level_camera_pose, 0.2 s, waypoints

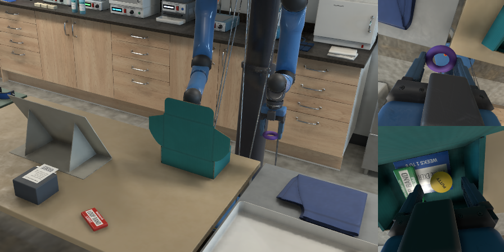R 15 939 1665, -10 98 -18, -88 0 48, 88. L 368 840 1616, 0 100 -5, -92 2 40, 66. Base. Camera 1007, 1 45 89, 100 -3 0
R504735666490598482412500548088 L592710654500600495408502540066 B500500500

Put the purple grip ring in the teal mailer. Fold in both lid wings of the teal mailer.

R502725669490598483413500549088 L579712654500600496409501542056
